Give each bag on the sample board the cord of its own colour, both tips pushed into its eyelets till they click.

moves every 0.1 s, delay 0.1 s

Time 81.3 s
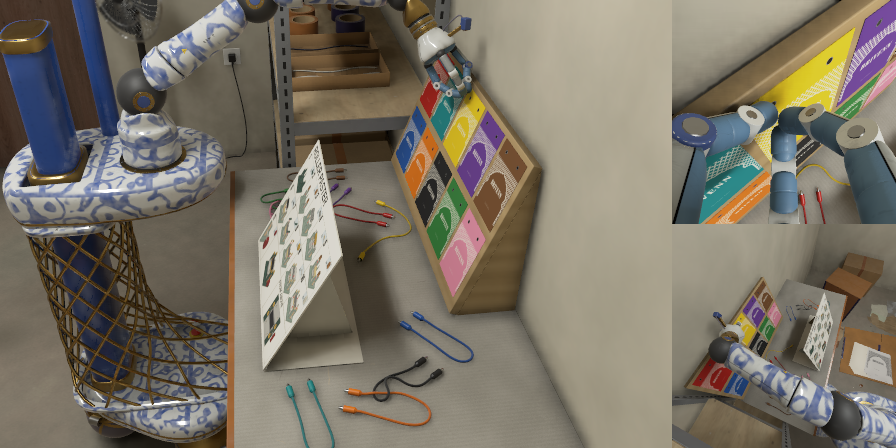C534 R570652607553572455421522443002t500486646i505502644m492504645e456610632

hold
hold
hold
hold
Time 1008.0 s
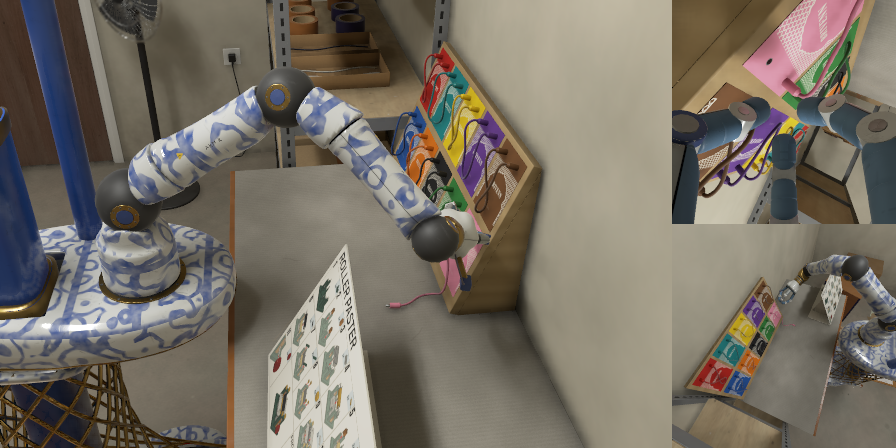C534 R560685516534550579408499540022t500481647i516509647m484509647e472607501

hold
hold
hold
hold
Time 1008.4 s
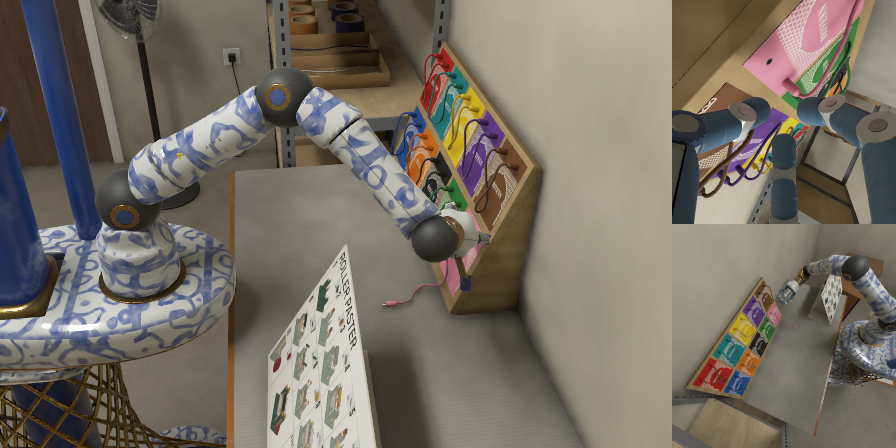C534 R560685516534550579408499540022t500481647i516509647m484509647e472607501

hold
hold
hold
hold
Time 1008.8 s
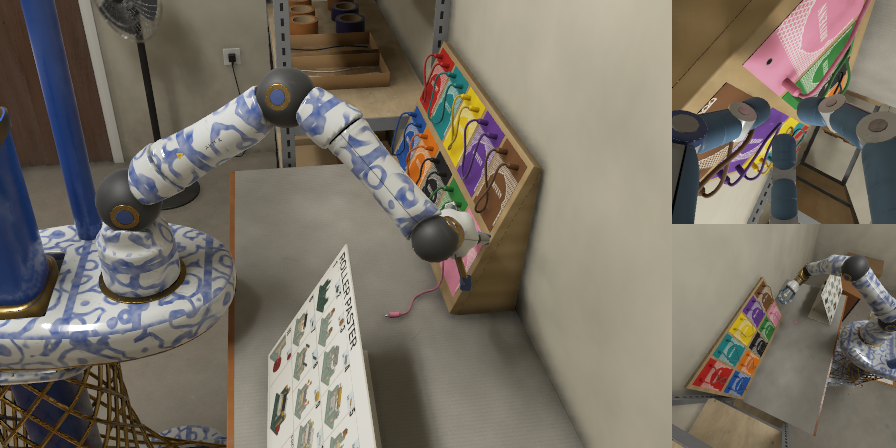C534 R560685516534550579408499540022t500481647i516509647m484509647e472607501

hold
hold
hold
hold
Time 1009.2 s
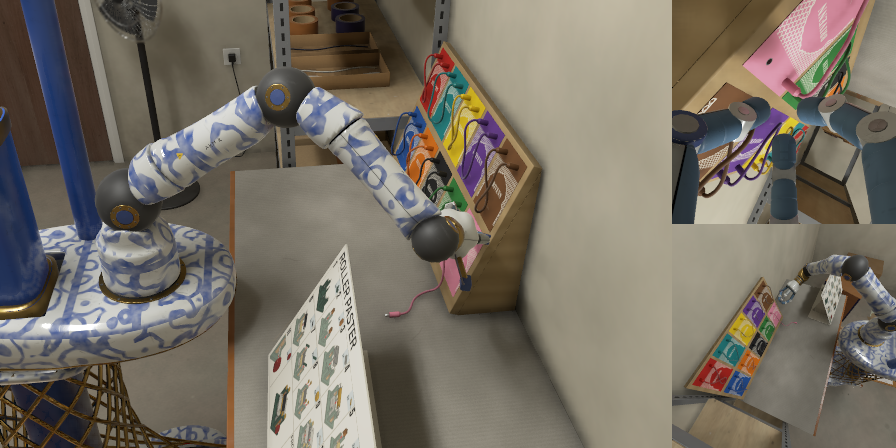C534 R560685516534550579408499540022t500481647i516509647m484509647e472607501

hold
hold
hold
R485496498
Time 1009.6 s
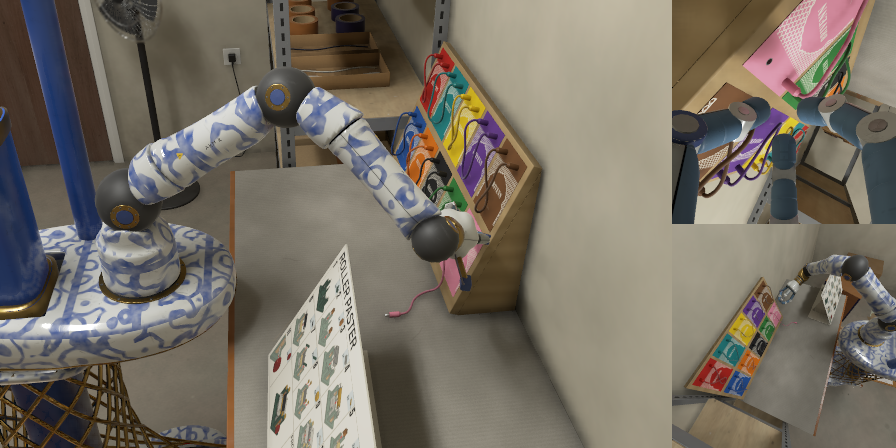C534 R560685516534550579408499540022t500481647i516509647m484509647e472607501

R473491496
R470488496
R473489496
R483494497
